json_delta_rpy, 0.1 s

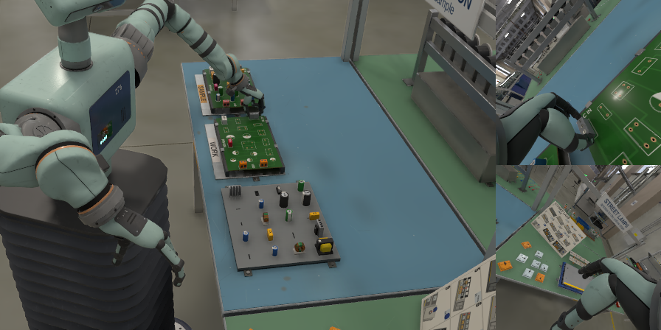R 365 -433 423, 0 0 -100, 100 0 0, 81, tips 13 -10 103, 18 89 104, 3 90 105. L 254 651 39, 0 0 -100, -89 -45 0, 16, tips 13 -20 105, 13 -60 106, 5 -36 55. Base. Camera 635 -942 1040, -19 78 -60, 96 27 4

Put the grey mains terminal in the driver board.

{"left": {"position": {"x": 0.4, "y": -0.6, "z": -0.3}, "grip": 0.02}}
